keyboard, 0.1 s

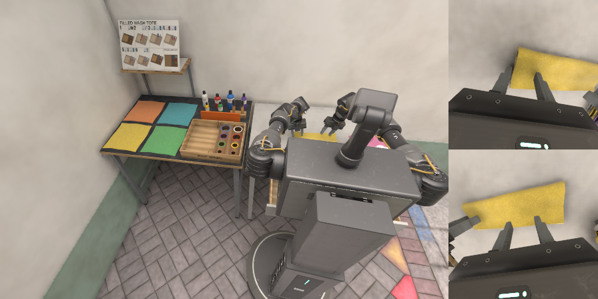R 604 1008 1014, -21 97 9, 97 22 -11, 45. L 434 1044 1049, 23 97 0, 97 -23 -12, 47. Base. Camera 1855, -4 74 67, 100 6 0

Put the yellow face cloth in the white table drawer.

L> f3
